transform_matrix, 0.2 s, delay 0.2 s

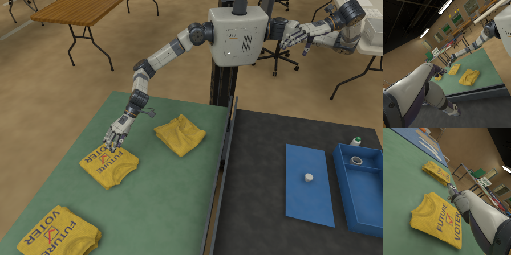R 555 -632 909, 19 -18 -97, 69 -68 26, 0, tips 56 104 75, 21 107 124, 4 105 125, -13 110 121, -35 110 99. L 451 120 1270, -1 -39 -92, 3 92 -39, 96, tips 15 12 123, 21 -104 125, 4 -107 126, -12 -107 122, -28 -105 102. Camera 1330 -413 1769, -70 9 -71, 13 99 0
right matrix: 0.700 0.689 0.186 0.555 0.714 -0.676 -0.183 -0.632 0.000 0.261 -0.965 0.909; gripper: 0.000; thumb: 0.056 0.104 0.075; index: 0.021 0.107 0.124; middle: 0.004 0.105 0.125; ring: -0.013 0.110 0.121; little: -0.035 0.110 0.099
left matrix: -1.000 0.029 -0.007 0.451 0.029 0.921 -0.388 0.120 -0.005 -0.388 -0.922 1.270; gripper: 0.096; thumb: 0.015 0.012 0.123; index: 0.021 -0.104 0.125; middle: 0.004 -0.107 0.126; ring: -0.012 -0.107 0.122; little: -0.028 -0.105 0.102

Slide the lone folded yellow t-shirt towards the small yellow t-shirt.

right matrix: 0.699 0.688 0.196 0.582 0.715 -0.672 -0.191 -0.650 0.001 0.274 -0.962 0.903; index: 0.022 0.109 0.123; little: -0.035 0.111 0.097
left index: 0.021 -0.106 0.124; little: -0.028 -0.104 0.102
